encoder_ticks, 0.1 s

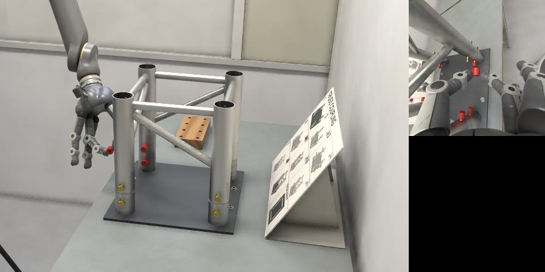R joints -67 74 -33 113 140 -22 115, 520 66 140, 41 -62 -67, -85 1 -53, 13, tips 0 -21 176, 30 94 176, 0 15 178, -30 95 176. Torso joints 981. Base. Camera 873 -1245 775, -7 91 -41, 99 9 4
1286,2890,1672,3336,3639,1802,3357,13,0,-21,176,30,94,176,0,15,178,-30,95,176,981,0,0,2048

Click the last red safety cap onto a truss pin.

1324,2921,1683,3284,3646,1780,3356,0,0,-16,174,30,94,177,0,7,175,-30,94,176,979,0,0,2048
